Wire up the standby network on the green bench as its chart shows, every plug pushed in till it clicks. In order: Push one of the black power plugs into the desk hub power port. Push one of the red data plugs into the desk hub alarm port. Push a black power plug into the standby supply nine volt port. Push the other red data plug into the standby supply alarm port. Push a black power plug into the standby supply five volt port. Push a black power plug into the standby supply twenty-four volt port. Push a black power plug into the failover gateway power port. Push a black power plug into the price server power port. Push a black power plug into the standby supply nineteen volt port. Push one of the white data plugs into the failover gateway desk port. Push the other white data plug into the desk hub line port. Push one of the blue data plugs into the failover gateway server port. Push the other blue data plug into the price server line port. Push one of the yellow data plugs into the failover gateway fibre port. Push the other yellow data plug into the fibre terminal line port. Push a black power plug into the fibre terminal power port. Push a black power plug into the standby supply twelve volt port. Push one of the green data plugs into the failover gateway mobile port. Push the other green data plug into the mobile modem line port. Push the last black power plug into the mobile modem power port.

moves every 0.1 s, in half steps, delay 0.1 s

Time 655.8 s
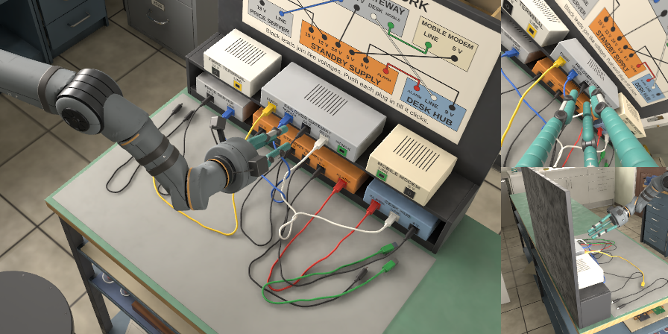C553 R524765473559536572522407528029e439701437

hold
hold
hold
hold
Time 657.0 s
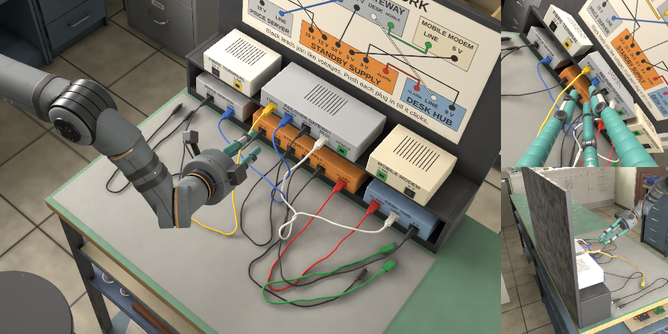C553 R504772473543536583516407532029e436703430

R404532502500468500500
R405534500500468500500
R405536500502468501500
R407540501502470501500
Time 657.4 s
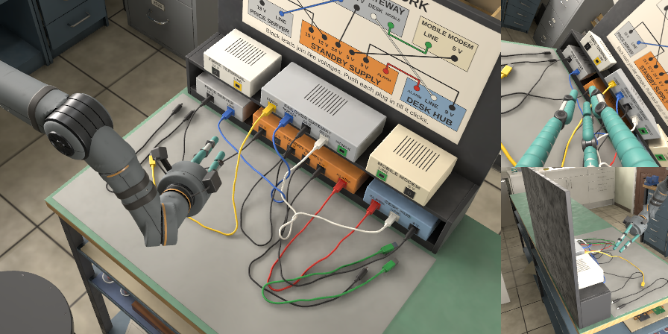C553 R486778473526535590509406534029e435705425

R410544500502470501500
R411548501502468501500
R414552500500468500500
R423556499499472502500
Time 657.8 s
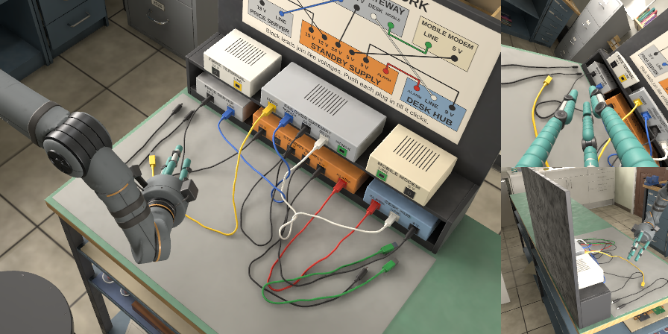C553 R467787473507534594502406534029e435712421

R436558499499476502500
R461552499500486500500
R485542500
R497526501
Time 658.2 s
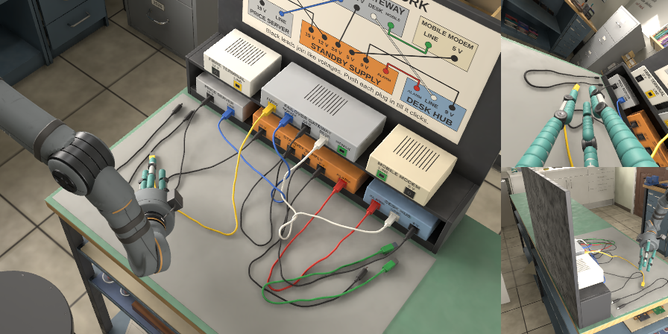C553 R453800473491534594497406533029e434725419

R500512500
hold
hold
hold
